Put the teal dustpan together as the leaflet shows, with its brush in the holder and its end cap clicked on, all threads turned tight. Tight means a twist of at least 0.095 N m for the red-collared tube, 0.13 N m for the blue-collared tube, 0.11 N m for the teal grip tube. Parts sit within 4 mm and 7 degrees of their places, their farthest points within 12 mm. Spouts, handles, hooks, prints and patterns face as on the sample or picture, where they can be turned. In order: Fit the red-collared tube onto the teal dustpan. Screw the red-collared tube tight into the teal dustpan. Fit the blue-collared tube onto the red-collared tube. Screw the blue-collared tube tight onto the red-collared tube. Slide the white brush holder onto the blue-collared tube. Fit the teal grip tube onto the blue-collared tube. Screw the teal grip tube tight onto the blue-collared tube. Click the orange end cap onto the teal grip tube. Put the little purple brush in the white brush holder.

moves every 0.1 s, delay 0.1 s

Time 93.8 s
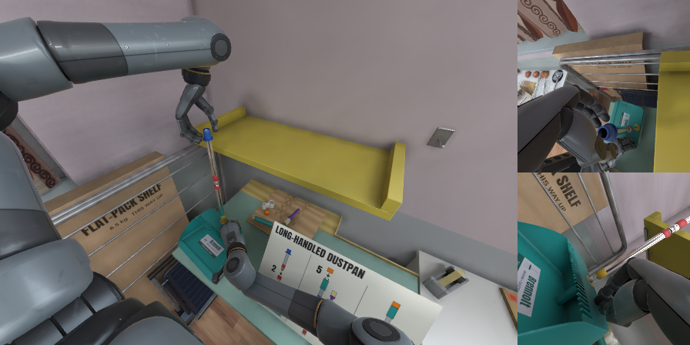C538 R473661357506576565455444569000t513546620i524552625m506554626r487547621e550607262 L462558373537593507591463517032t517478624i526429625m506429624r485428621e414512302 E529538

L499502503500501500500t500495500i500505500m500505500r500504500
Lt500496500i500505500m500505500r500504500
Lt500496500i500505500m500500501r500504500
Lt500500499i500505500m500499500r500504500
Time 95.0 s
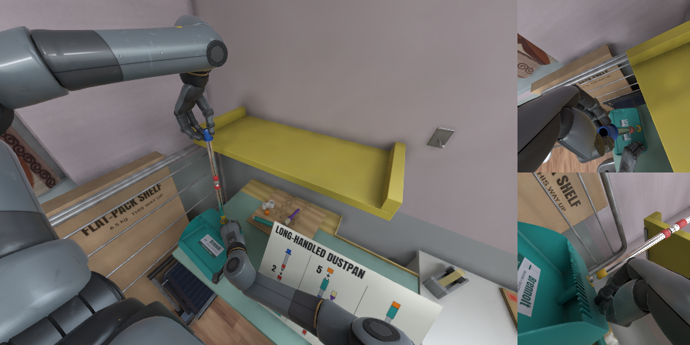C538 R473661357506576565455444569000t513546620i524552625m506554626r487547621e550606262 L462558373532593483583464457019t516469623i525435625m506433625r486441621e409517301 E529538

L502503505499554498500
L502502504499555498500
L502502503498555498500
L502503503498554498500
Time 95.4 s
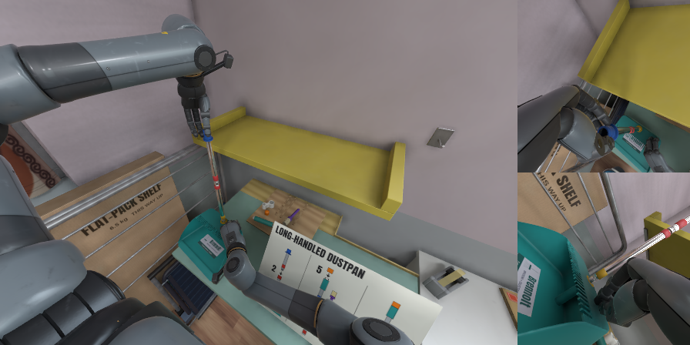C538 R473661357506576565455444569000t513546620i524552625m506554626r487547621e550607262 L462558374508593465525464410018t516469623i525435625m506433625r486441621e405521300 E529538

L502503502498554498500
L501502501497554499500
L501502501497554500500e507496504
L501502501498554500500
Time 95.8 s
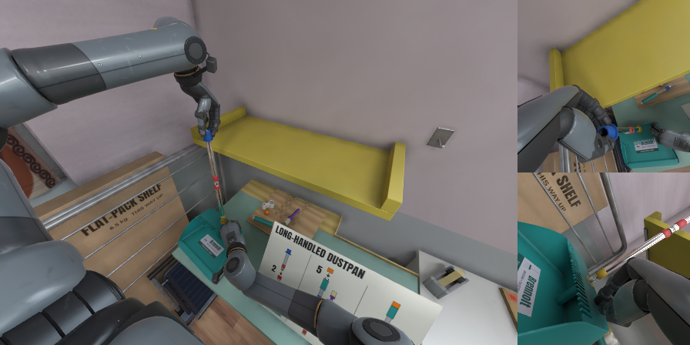C538 R473661357506576565455444569000t513546620i524552625m506554626r487547621e550606262 L463559373480593470452464420018t516469623i525435625m506433625r486441620e405521301 E529538

L500502500498555500500
L500502500498555501500
L499502500498554502500
L498502500499554502500
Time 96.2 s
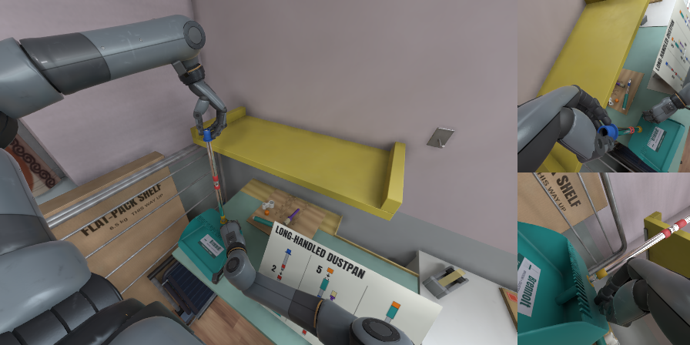C538 R473661357506576565455444569000t513546620i524552625m506554626r487547621e550607262 L463559373464593494409464482018t516469623i525435625m506433625r486441620e410518303 E529538

L498502500499555502500
L497502500499555502500
L496502501500554502500
L496502501501554503500
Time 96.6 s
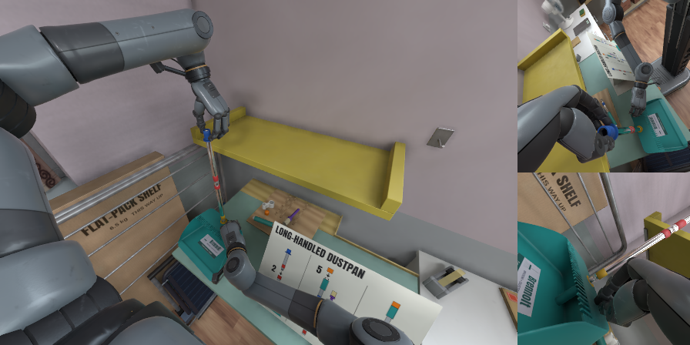C538 R472661357506576565455444569000t513546620i524552625m506554626r487547621e550606262 L463559373472593522424464555018t516469623i525435625m506433625r486441620e415516306 E529538

L496502502501555503500
L495502503501555502500t507463482
L495502504501554502500e501503503
L495502504502554502500
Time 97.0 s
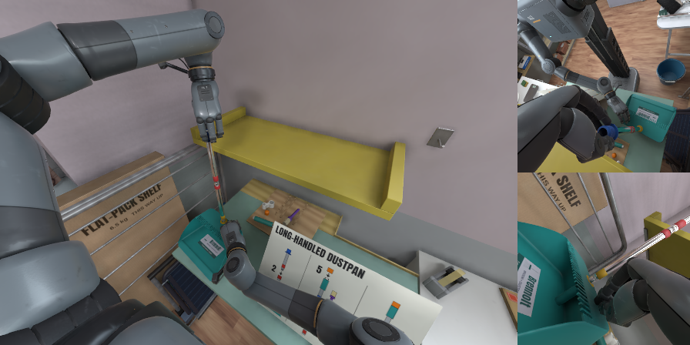C538 R472661357506576565455444569000t513546620i524552625m506554626r487547621e550606262 L463559373497593536489464593018t516469623i525435625m506433625r486441620e418516308 E529538

L496502505502551501500
L497502505502532500500
L499502504502511500500
hold
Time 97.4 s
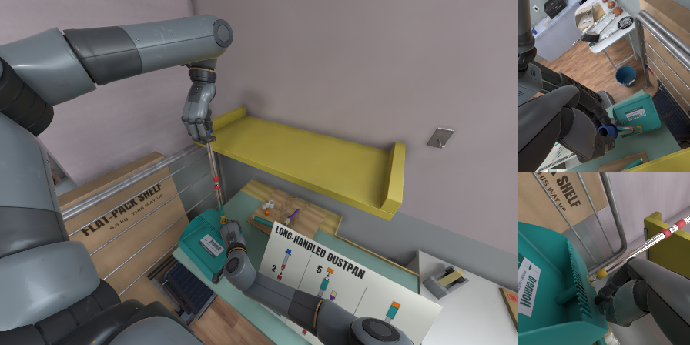C538 R473661357506576565455444569000t513546620i524552625m506554626r487547621e550606262 L462559373517593532543464583018t517469623i525435625m506433625r486441620e417516308 E529538

hold
hold
hold
L499502504502501499500t503480493i499513496m500508497
Lt501500500i500499500m500501500
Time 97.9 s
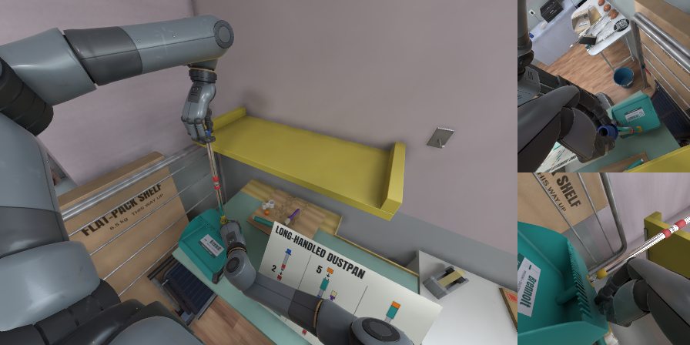C538 R473661357506576565455444569000t513546620i524552625m506554626r487547621e550607262 L462559373516593532543464583018t517469623i525435625m506433625r486441620e417516308 E529538

Lt500501500m500499500r500499500
L499502504501495499500t500501500i500498500m500498500r500498500
L500502503501476500500t499501500i500498500m500497500r500497500
L501502503500456500500t500502500i500497500m500497500r500496500
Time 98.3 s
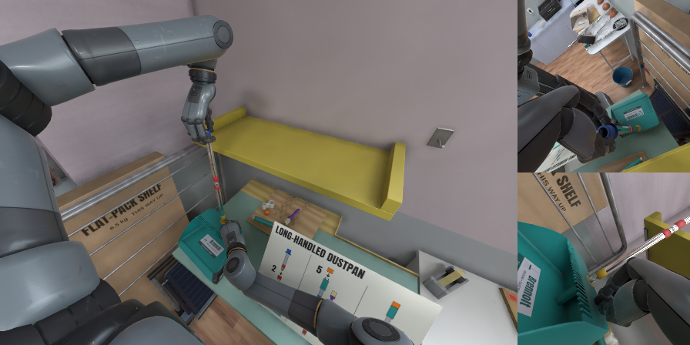C538 R472661357506576565454444569000t513546620i524552625m506554626r487547621e550607262 L462559373514593534537463585022t517471623i525433625m506431625r486440620e417516308 E529538

L502502503500447500500t500510500i501492500m500493500r499489500
L502502504500445500500t500511500r499489500
L502501504500445500500t500507500i500496499m500498499r499491500
L501501504499445499500
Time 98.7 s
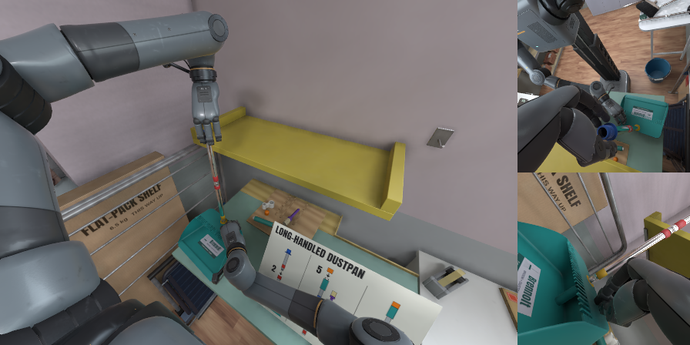C538 R472661357506576565455444569000t513546620i524552625m506554626r487547621e550606262 L463559373485592535465462586038t517480623i526426625m506424625r485429621e417515307 E529538

L501502505499445499500
L500502506499445500500e488506495
L500502506500446500500
L499502506500445500500
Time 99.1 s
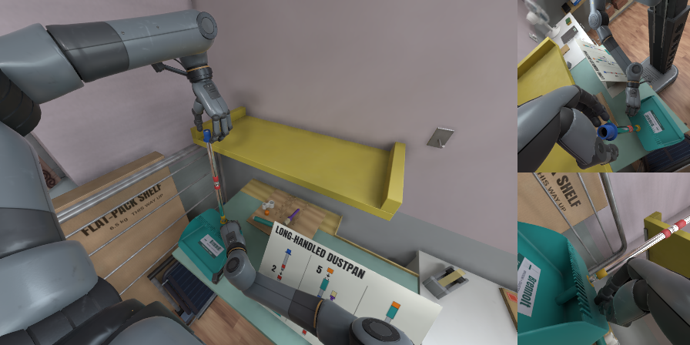C538 R472661357506576565455444569000t513546620i524552625m506554626r487547621e550607262 L463559373464593513413462532039t517481623i526426624m506425624r485426621e413517305 E529538

L499501506500445500500
L499502506499446500500
L498502505499446500500
L498502505500445500500
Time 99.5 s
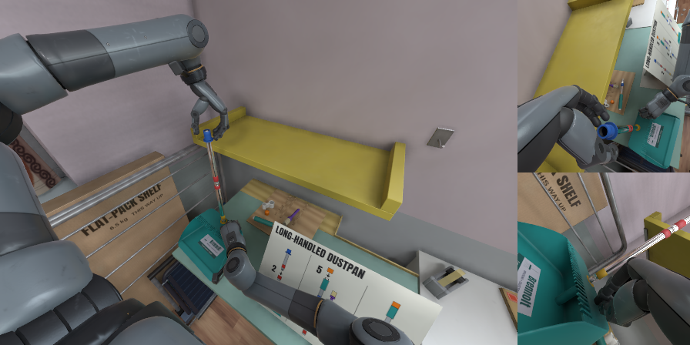C538 R473661357506576565455444569000t513546620i524552625m506554626r487547621e550607262 L463559373466592482418462458039t517481623i526426624m506425624r485426621e407520302 E529538

L497502505500445500500
L496502505500445500500
L496502504500445500500
L497501503500445500500
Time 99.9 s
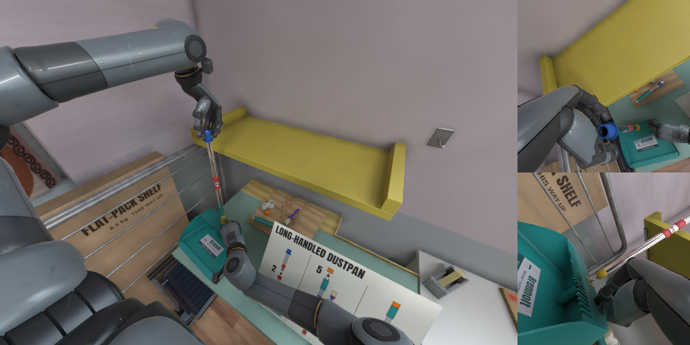C538 R473661357506576565455444569000t513546620i524552625m506554626r487547621e550607262 L462559373490593464476462410039t517481623i526426624m506425624r485426621e404522301 E529538

L497501503500445500500e502499501
L497502502499445500500
L497502502499445500500
L497502502500445500500
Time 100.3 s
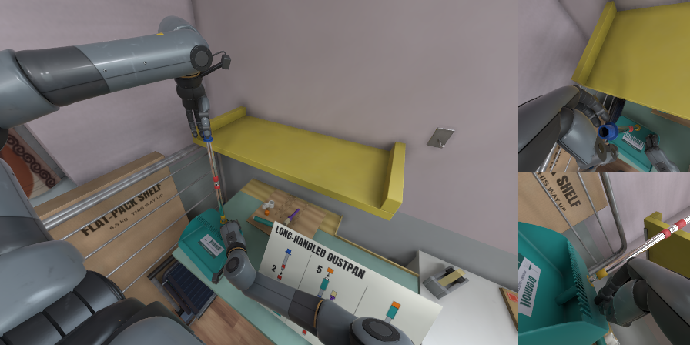C538 R473661357506576565455444569000t513546620i524552625m506554626r487547621e550606262 L462559373520593468550463422039t517481623i526426624m506425624r485426621e406520301 E529538

L498501501500445500500
L498502500499446500500e514487503
L499502501499446500500
L499502501499449500500
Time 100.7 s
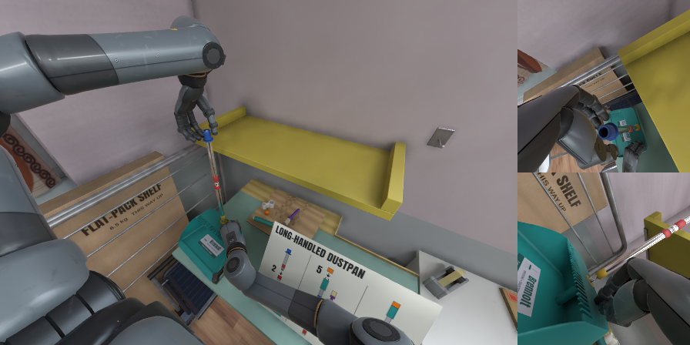C538 R473661357506576565455444569000t513546620i524552625m506554626r487547621e550606262 L462559373536593490589463475039t517481623i526426624m506425624r485426621e410516301 E529538

L499502502500468501500
L499501503500489501500
hold
hold
